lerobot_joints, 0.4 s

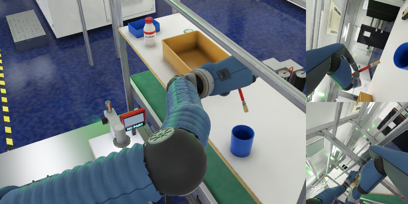R joints 125 55 60 118 76 -14 -68, 614 -16 402, -18 98 -5, 97 18 13, 154, tips 26 -17 196, 37 167 199, 7 168 200, -22 168 194. L joints 118 -24 -58 101 -20 48 29, 871 567 189, 53 58 -62, -84 31 -44, 0, tips 30 -61 176, 33 -90 178, 11 -72 101, -19 -69 90. Torso joints 496. Camera 261 -196 885, 28 72 -63, 91 -40 -6
{"right_j1.pos": 125.0, "right_j2.pos": 54.6, "right_j3.pos": 59.7, "right_j4.pos": 117.8, "right_j5.pos": 75.9, "right_j6.pos": -13.7, "right_j7.pos": -67.7, "right_grip.pos": 100, "right_thumb_x.pos": 26.3, "right_thumb_y.pos": -17.3, "right_thumb_z.pos": 196.4, "right_index_x.pos": 37.1, "right_index_y.pos": 167.0, "right_index_z.pos": 198.5, "right_middle_x.pos": 7.0, "right_middle_y.pos": 167.8, "right_middle_z.pos": 199.6, "right_ring_x.pos": -22.1, "right_ring_y.pos": 168.4, "right_ring_z.pos": 193.7, "left_j1.pos": 117.6, "left_j2.pos": -24.0, "left_j3.pos": -58.4, "left_j4.pos": 101.4, "left_j5.pos": -19.7, "left_j6.pos": 47.9, "left_j7.pos": 29.4, "left_grip.pos": 0, "left_thumb_x.pos": 29.5, "left_thumb_y.pos": -61.3, "left_thumb_z.pos": 176.2, "left_index_x.pos": 32.9, "left_index_y.pos": -90.0, "left_index_z.pos": 178.3, "left_middle_x.pos": 10.9, "left_middle_y.pos": -72.4, "left_middle_z.pos": 100.9, "left_ring_x.pos": -18.6, "left_ring_y.pos": -68.8, "left_ring_z.pos": 90.0, "t1.pos": 496.0}

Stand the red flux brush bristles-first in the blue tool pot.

{"right_j1.pos": 124.7, "right_j2.pos": 54.7, "right_j3.pos": 60.1, "right_j4.pos": 117.9, "right_j5.pos": 76.5, "right_j6.pos": -13.3, "right_j7.pos": -68.3, "right_grip.pos": 100, "right_thumb_x.pos": 26.3, "right_thumb_y.pos": -17.3, "right_thumb_z.pos": 196.4, "right_index_x.pos": 37.1, "right_index_y.pos": 167.0, "right_index_z.pos": 198.5, "right_middle_x.pos": 7.0, "right_middle_y.pos": 167.8, "right_middle_z.pos": 199.6, "right_ring_x.pos": -22.1, "right_ring_y.pos": 168.4, "right_ring_z.pos": 193.7, "left_j1.pos": 128.9, "left_j2.pos": -24.7, "left_j3.pos": -39.8, "left_j4.pos": 105.9, "left_j5.pos": 3.9, "left_j6.pos": 39.4, "left_j7.pos": -11.5, "left_grip.pos": 0, "left_thumb_x.pos": 31.7, "left_thumb_y.pos": -73.5, "left_thumb_z.pos": 170.3, "left_index_x.pos": 35.3, "left_index_y.pos": -76.9, "left_index_z.pos": 171.1, "left_middle_x.pos": 11.0, "left_middle_y.pos": -72.0, "left_middle_z.pos": 100.9, "left_ring_x.pos": -18.6, "left_ring_y.pos": -68.1, "left_ring_z.pos": 90.0, "t1.pos": 496.3}
